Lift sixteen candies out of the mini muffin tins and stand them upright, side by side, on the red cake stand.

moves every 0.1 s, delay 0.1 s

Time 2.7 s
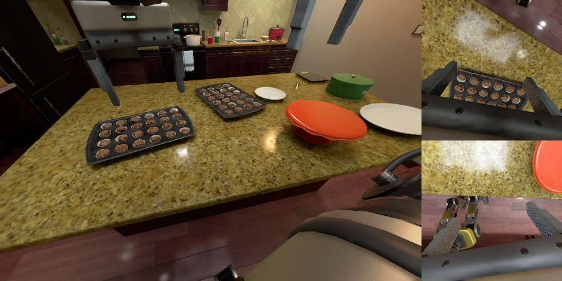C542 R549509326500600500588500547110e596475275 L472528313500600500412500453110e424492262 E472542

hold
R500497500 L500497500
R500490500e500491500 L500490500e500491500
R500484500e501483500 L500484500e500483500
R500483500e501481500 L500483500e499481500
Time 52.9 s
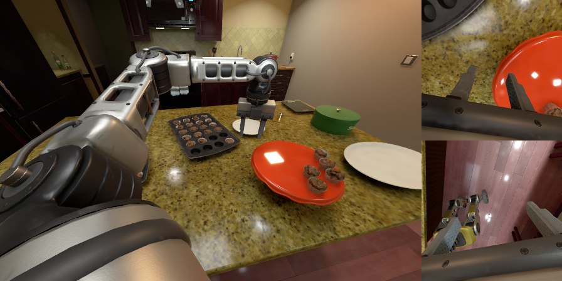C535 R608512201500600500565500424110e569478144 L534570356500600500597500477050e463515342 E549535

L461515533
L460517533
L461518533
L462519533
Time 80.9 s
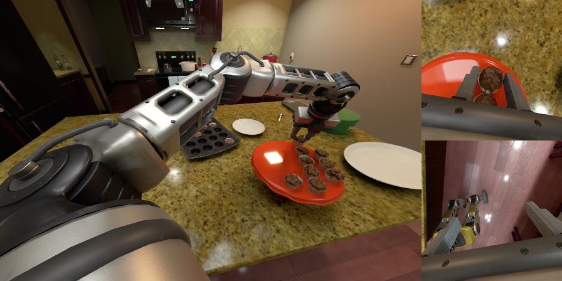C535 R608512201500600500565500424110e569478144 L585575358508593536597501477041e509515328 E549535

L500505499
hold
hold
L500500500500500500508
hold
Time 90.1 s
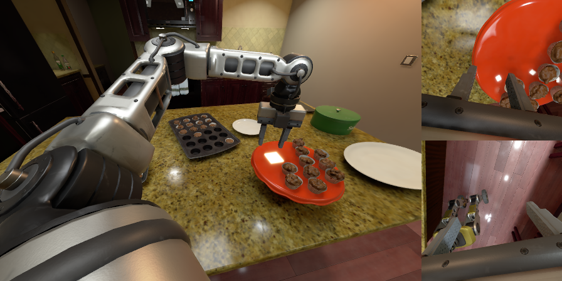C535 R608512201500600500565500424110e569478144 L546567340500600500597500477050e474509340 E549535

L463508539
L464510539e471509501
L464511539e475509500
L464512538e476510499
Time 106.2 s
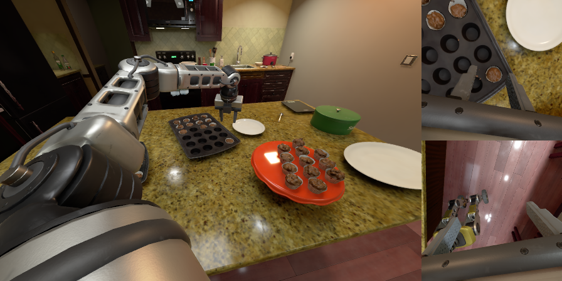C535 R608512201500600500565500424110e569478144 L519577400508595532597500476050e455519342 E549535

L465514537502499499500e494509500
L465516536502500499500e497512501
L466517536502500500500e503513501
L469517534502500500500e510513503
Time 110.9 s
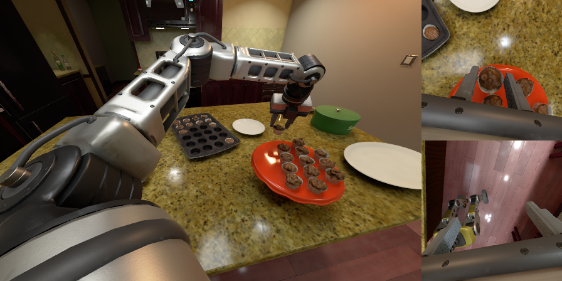C535 R608512201500600500565500424110e569478144 L567567364508593536597501477043e491508335 E549535

L503522497
L500514499
hold
hold
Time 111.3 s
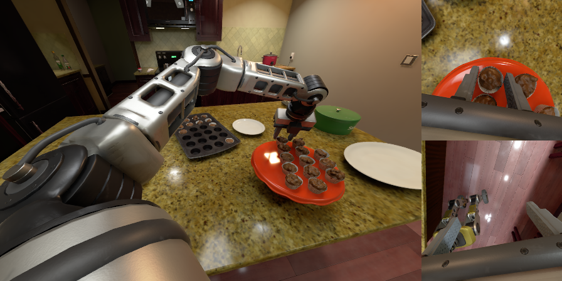C535 R608512201500600500565500424110e569478144 L570577361508593536597500477043e495512335 E549535

L500501500
hold
L500501500500500500507
hold
hold
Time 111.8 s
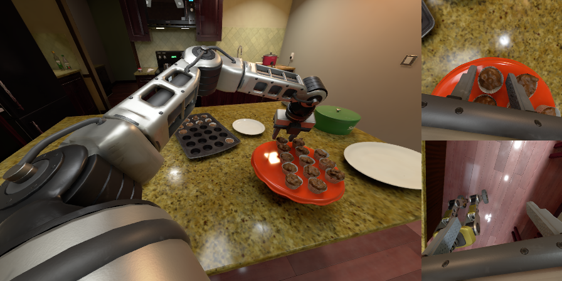C535 R608512201500600500565500424110e569478144 L570577361508593536597500477050e495513335 E549535

hold
L499498501
L499491501
L496482502e495489499
L487476507
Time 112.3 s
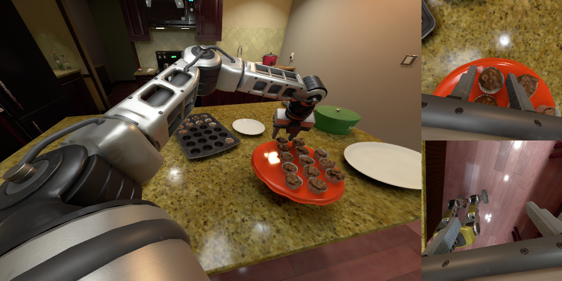C535 R608512201500600500565500424110e569478144 L570575361508593536597500477050e494512335 E549535

L476475512
L464484518
L457495522499501500500
L454503524498501501500
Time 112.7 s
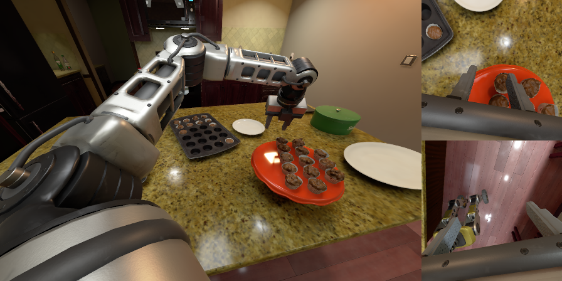C535 R608512201500600500565500424110e569478144 L560566367509593536597500477050e484508338 E549535

L454506524498501501500
L455509523498501501500
L455510523498501501500e462507501
L454511523497501501500
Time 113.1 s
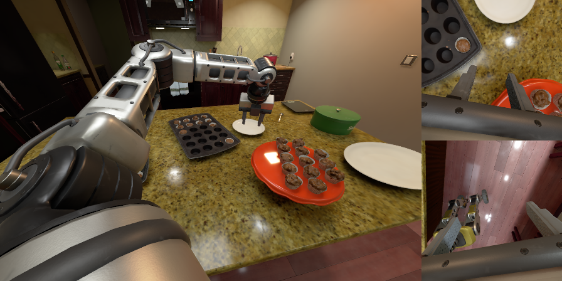C535 R608512201500600500565500424110e569478144 L540569377508594533597500475050e465511341 E549535

L455511523497501501500
L455512523497501501500
L455512523497502501500
L455512523497502501500
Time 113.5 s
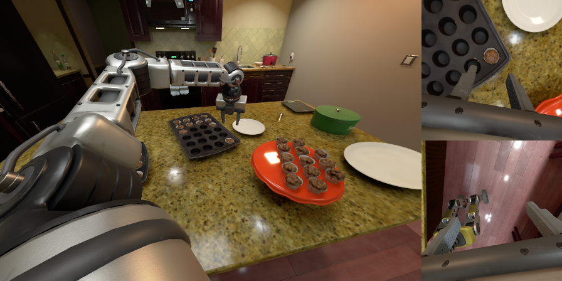C535 R608512201500600500565500424110e569478144 L520573387508595529596500473050e450516340 E549535

L455512523498501501500
L455513523498501501500
L455513523498501501500
L456513523497501501500
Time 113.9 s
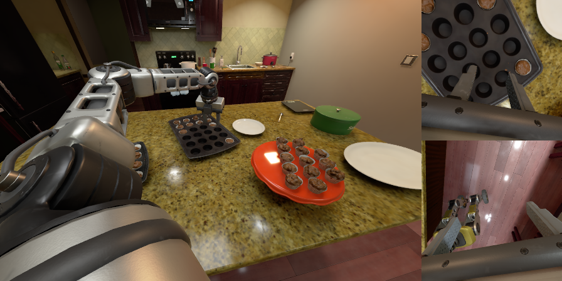C535 R608512201500600500565500424110e569478144 L500579397508596525596500471050e439522338 E549535

L456514523498501501500
L455515523498501501500
L456516522498501501500
L460516520499501501500
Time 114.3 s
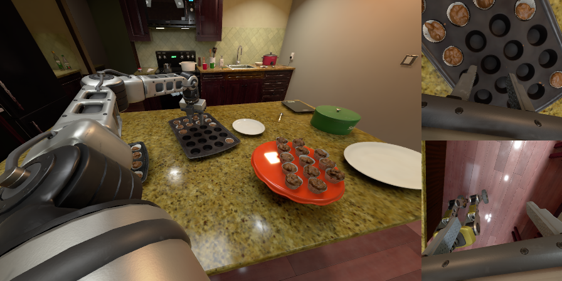C535 R608512201500600500565500424110e569478144 L480585407507597521595500469050e435526337 E549535

L465516518
L474515513
L484513508
L493507504
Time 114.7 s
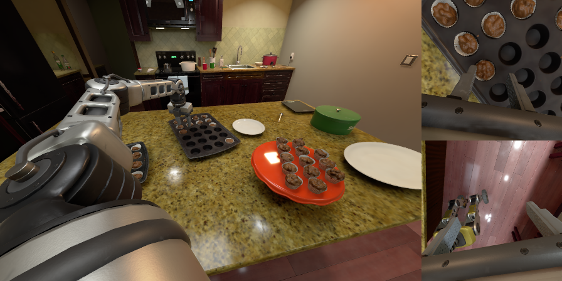C535 R608512201500600500565500424110e569478144 L464592415507598520595500468050e435528337 E549535

L498502502
hold
hold
L501513499
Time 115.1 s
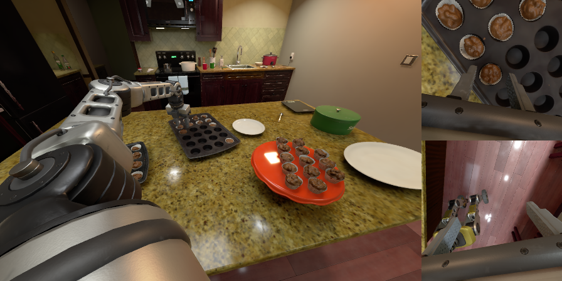C535 R608512201500600500565500424110e569478144 L462594416507598520595500468050e436529337 E549535

L501524499499500500500
L501519500
L501508500500500500497
L500503500500500500496
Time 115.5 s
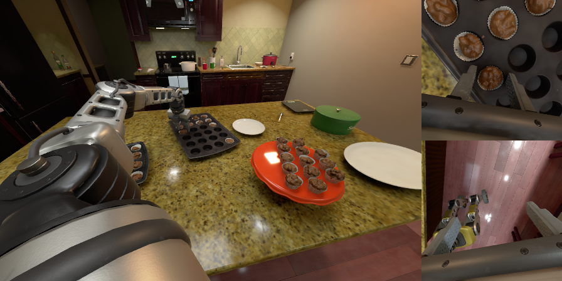C535 R608512201500600500565500424110e569478144 L463601416506598519595500468050e438531338 E549535

hold
L499501500500500500497
hold
L499501500500500500497
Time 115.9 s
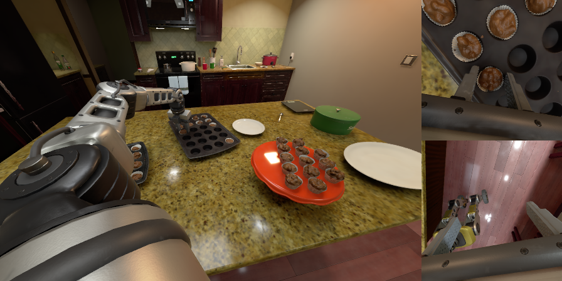C535 R608512201500600500565500424110e569478144 L463602416507598519595500468043e438531338 E549535

hold
hold
hold
L500494500
L500485499
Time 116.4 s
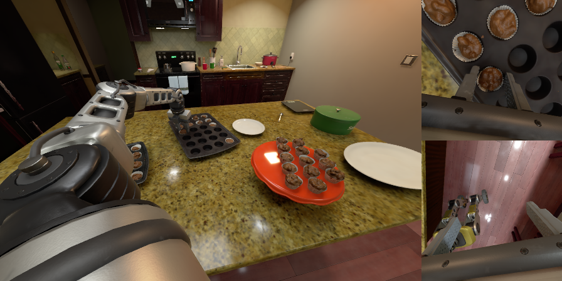C535 R608512201500600500565500424110e569478144 L463602416507598519595500468042e438531338 E549535

L504473497
L508466492
L519468480
L530474469
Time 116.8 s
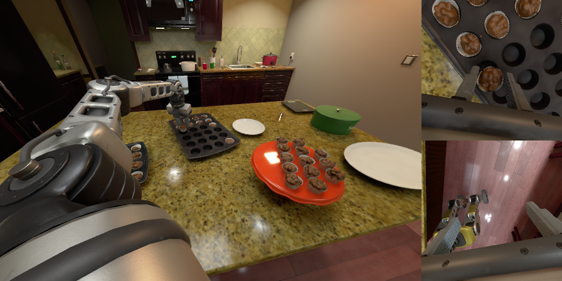C535 R608512201500600500565500424110e569478144 L464591414507598519595500468042e435528337 E549535

L535478464500499500500
L537481463
L537484462500499500500
L537485462499498500500
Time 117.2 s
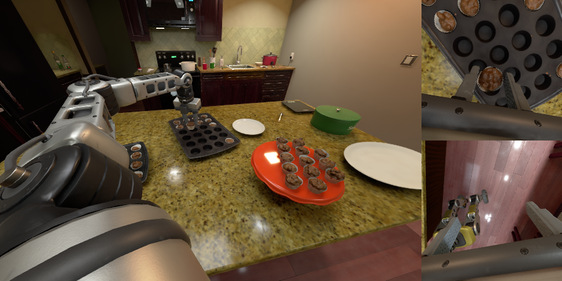C535 R608512201500600500565500424110e569478144 L479581400506598520595500469042e428528333 E549535

L538485461499498500500e506491502
L538485461
L538486461500499500500
L538487461499498500500
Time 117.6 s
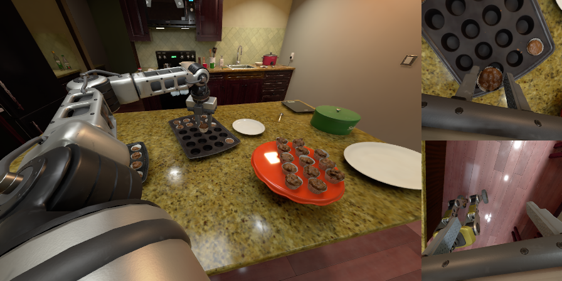C535 R608512201500600500565500424110e569478144 L495574383506598520596500471042e430526334 E549535

L537488462499498500500
L538488462e522483507
L538488461500499500500e527481507
L538487461499498500500e530480506
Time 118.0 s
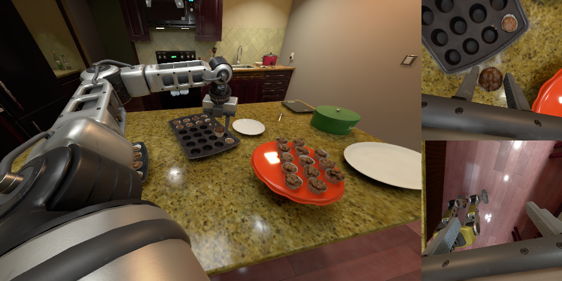C535 R608512201500600500565500424110e569478144 L512569365505598520596501473042e439520338 E549535

L538489461
L538490461500499499500
L538493460500499499500
L538497461
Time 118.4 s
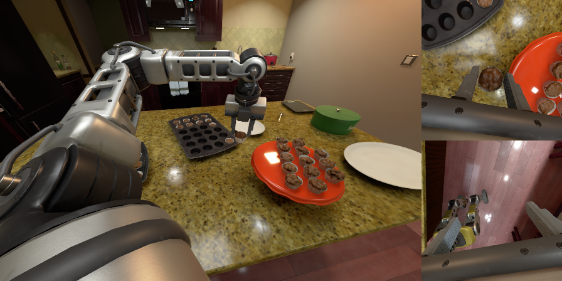C535 R608512201500600500565500424110e569478144 L529563348505598520597501476042e454511340 E549535

L536509464e542489498
L531521468e539495497
L520529479e528504499
L510530490
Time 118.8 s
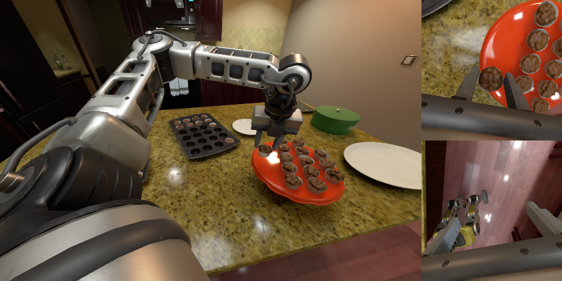C535 R608512201500600500565500424110e569478144 L544567332504598520597501476042e472507339 E549535

L504523496
L501513499
L500505500500500500500
hold
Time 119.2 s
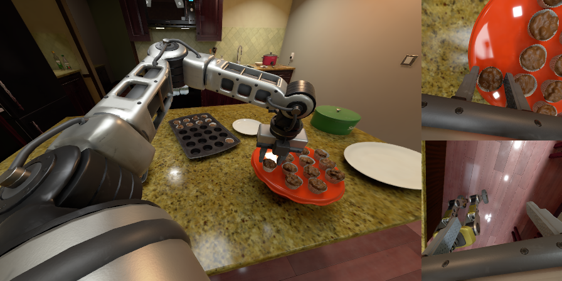C535 R608512201500600500565500424110e569478144 L547577329505598520597500476042e477510340 E549535

hold
L499501500500500500508
hold
hold
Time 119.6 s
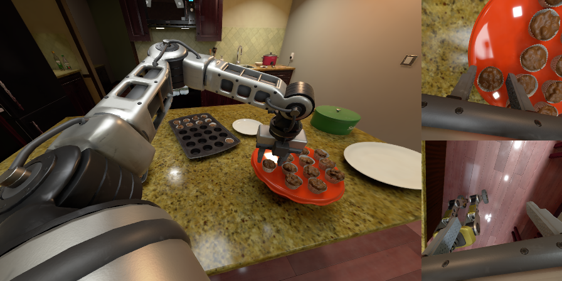C535 R608512201500600500565500424110e569478144 L547577329505598520597500476050e477510340 E549535

hold
L500498501
L500491501
L497482503
L489476512
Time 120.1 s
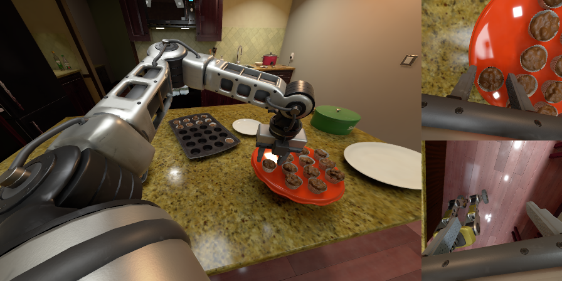C535 R608512201500600500565500424110e569478144 L547576329505598520597500476050e476510340 E549535

L481475521
L473484530
L467495537
L465503540501501500500e460511500
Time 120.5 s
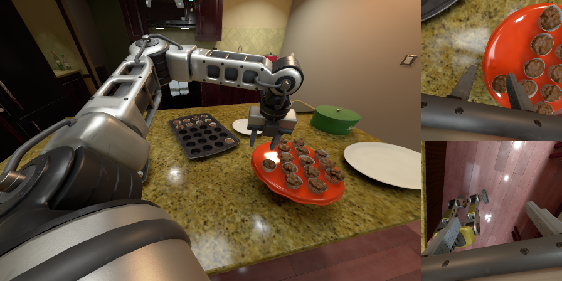C535 R608512201500600500565500424110e569478144 L539567338505598520597500476050e465509340 E549535

L464506539502501500500e461513498
L464508538503501500500e463514496
L465509539503501500500
L465509539503501500500
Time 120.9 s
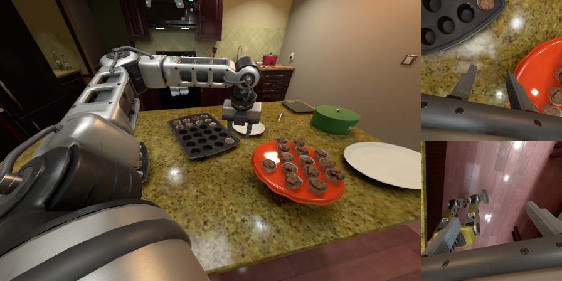C535 R608512201500600500565500424110e569478144 L523569355506597522597500475050e448515340 E549535

L465509539503501500500
L465510539503501499500
L465510539503501499500
L465510538503501500500
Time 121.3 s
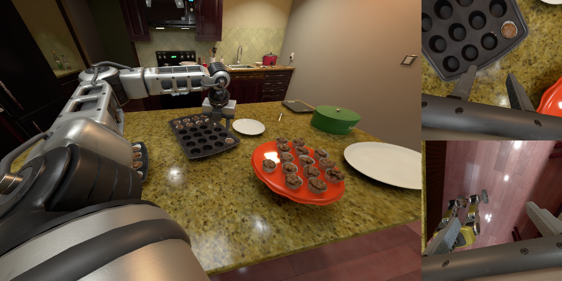C535 R608512201500600500565500424110e569478144 L508573372507596526596500473050e435523336 E549535

L465510538503501500500
L465511539503501499500
L465511539503501499500
L465511538503502499500
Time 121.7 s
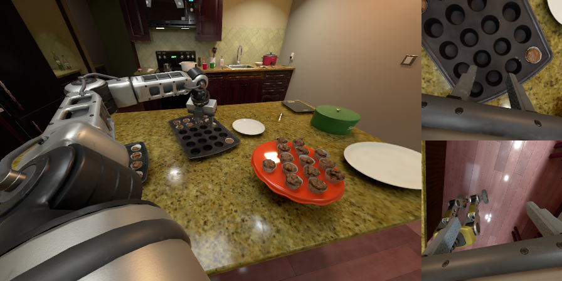C535 R608512201500600500565500424110e569478144 L492578390509595530596500472050e427528333 E549535

L466510538
L466511538502501500500
L466512538503501500500
L466513538
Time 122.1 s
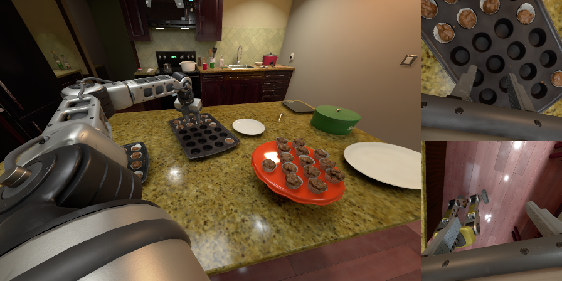C535 R608512201500600500565500424110e569478144 L477582407510594532595500470050e426530332 E549535

L467514537502501499500e516495508
L469515535e521496511
L472514531e526500512
L480514522501500500500
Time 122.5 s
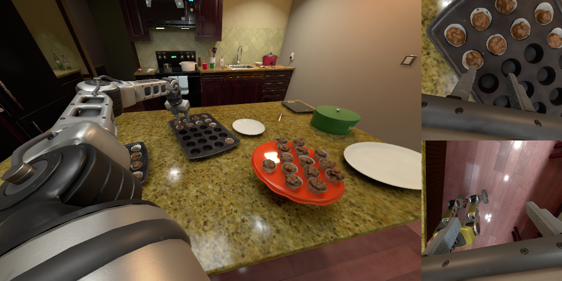C535 R608512201500600500565500424110e569478144 L462589423512593534595500468050e433529336 E549535

L488512515
L495508507
hold
L501500500
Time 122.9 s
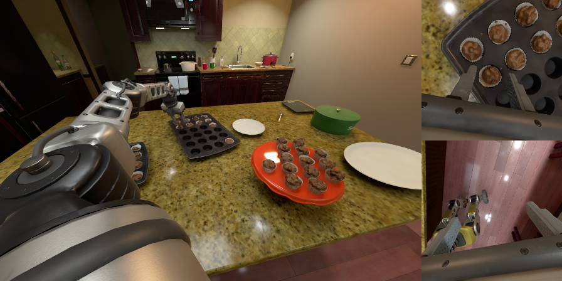C535 R608512201500600500565500424110e569478143 L455594430512593535595500468050e441531339 E549535

hold
L500502500
L500513500
L501522501
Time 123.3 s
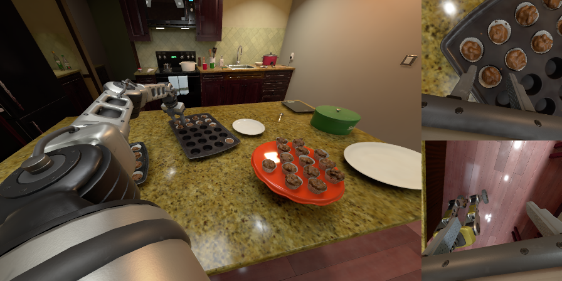C535 R608512201500600500565500424110e569478144 L455595430512593535595500468050e441531340 E549535

L501519501
L500509500500500501497
L500502500500500500496
L500501500500500500497
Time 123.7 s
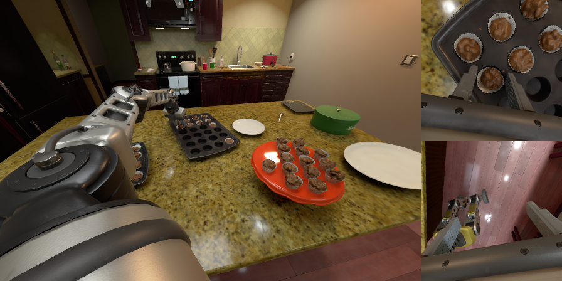C535 R608512201500600500565500424110e569478144 L456601430511593535595500468046e444534340 E549535

hold
L500501500500500500497
hold
hold
L500494500
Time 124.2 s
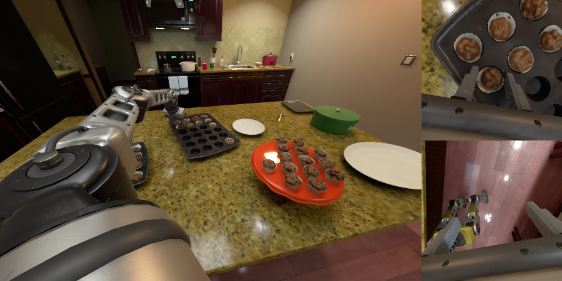C535 R608512201500600500565500424110e569478144 L456601430512593535595500468043e444534340 E549535

L500485500
L503474497
L508468492
L517470484
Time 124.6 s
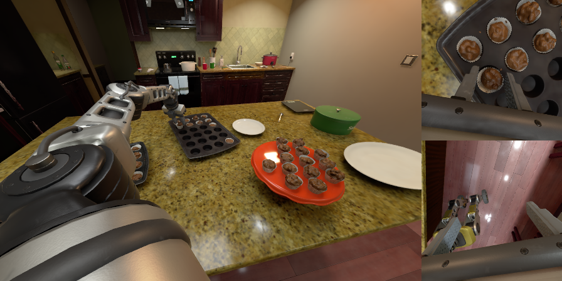C535 R608512201500600500565500424110e569478143 L456595429512593535595500468043e441531339 E549535

L526477475
L532481469
L536483466
L538484465500499500500
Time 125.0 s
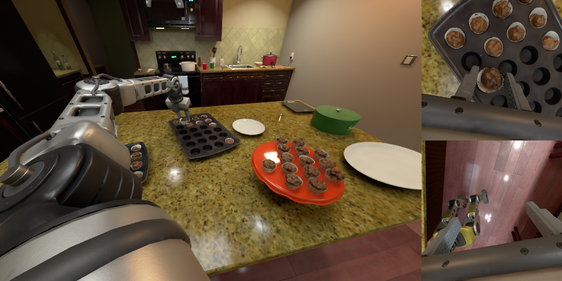C535 R608512201500600500565500424110e569478144 L466584420511593535595500469043e430528334 E549535

L539485464
L539486464500499500500
L538487464499499500500
L539488464499499500500e508491503
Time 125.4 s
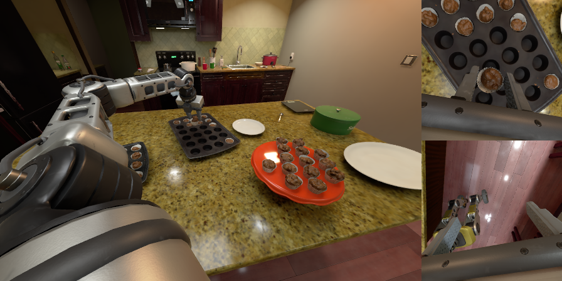C535 R608512201500600500565500424110e569478144 L483577404511593536595501470043e427529332 E549535

L539488464499498499500
L538487464
L538489463500499500500
L539489463500499500500
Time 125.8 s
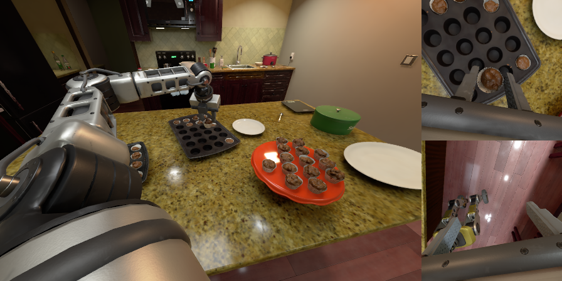C535 R608512201500600500565500424110e569478144 L500571388510593536596500472043e431525334 E549535

L539489464499498500500e525481508
L538489464e527478507
L538489464500499500500
L538490464500499500500
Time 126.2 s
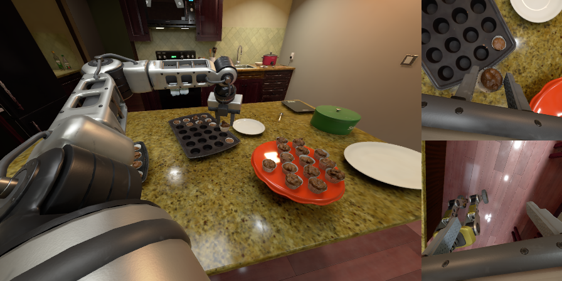C535 R608512201500600500565500424110e569478144 L517566372509593536597501474043e441517338 E549536

L539492464
L539493463499499499500
L539496463e541483499
L537506465e542487497
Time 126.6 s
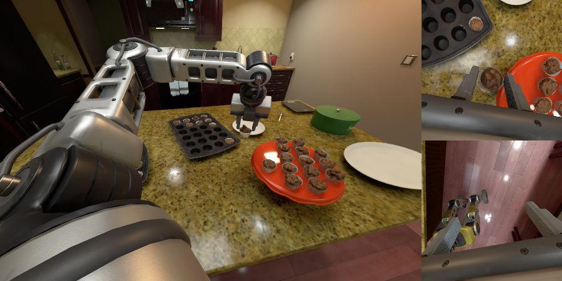C535 R608512201500600500565500424110e569478144 L534563356509593537597501476043e457510340 E549535

L534518469500500500500
L524527478
L513530488
L504525495
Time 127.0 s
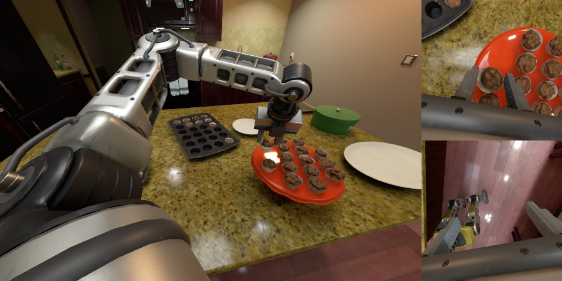C535 R608512201500600500565500424110e569478144 L548569343508593537597501477043e474507339 E549535

L501516499
L500507500
L500502500
hold
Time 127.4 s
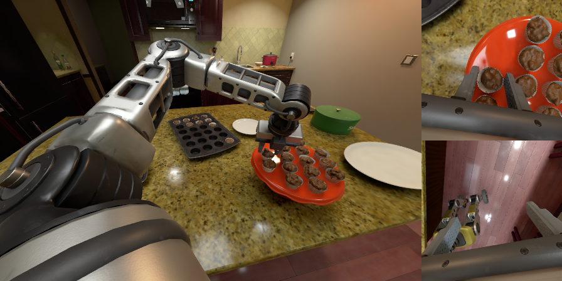C535 R608512201500600500565500424110e569478144 L550577341508593536597501476043e477510340 E549535

hold
L500501500500500500507
hold
hold
hold
